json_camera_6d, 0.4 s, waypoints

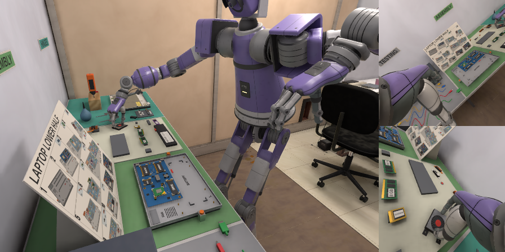R -379 -14 1220, 0 90 43, -50 37 -78, 24, tips 15 21 124, 16 77 125, 7 44 64, -10 42 57. L 245 -12 520, 1 90 43, 98 -9 17, 96, tips 15 12 123, 21 -106 124, 4 -106 125, -13 -107 122. Base. Camera 528, -1 -90 -43
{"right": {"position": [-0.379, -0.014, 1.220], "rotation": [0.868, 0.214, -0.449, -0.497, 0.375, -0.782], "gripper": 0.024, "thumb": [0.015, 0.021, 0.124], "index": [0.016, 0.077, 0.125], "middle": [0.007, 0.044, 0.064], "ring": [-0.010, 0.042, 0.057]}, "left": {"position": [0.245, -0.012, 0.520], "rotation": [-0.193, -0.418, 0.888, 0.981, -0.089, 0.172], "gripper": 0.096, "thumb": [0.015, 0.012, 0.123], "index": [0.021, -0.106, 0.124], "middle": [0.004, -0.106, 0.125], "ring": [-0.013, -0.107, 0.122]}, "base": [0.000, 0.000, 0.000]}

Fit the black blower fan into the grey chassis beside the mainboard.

{"right": {"position": [-0.380, -0.037, 1.209], "rotation": [0.868, 0.214, -0.449, -0.497, 0.377, -0.781], "gripper": 0.009, "thumb": [0.016, 0.032, 0.122], "index": [0.016, 0.067, 0.124], "middle": [0.007, 0.045, 0.063], "ring": [-0.010, 0.043, 0.057]}, "left": {"position": [0.245, -0.012, 0.520], "rotation": [-0.193, -0.418, 0.888, 0.981, -0.089, 0.172], "gripper": 0.096, "thumb": [0.015, 0.012, 0.123], "index": [0.021, -0.106, 0.124], "middle": [0.004, -0.106, 0.125], "ring": [-0.013, -0.107, 0.122]}, "base": [0.000, 0.000, 0.000]}
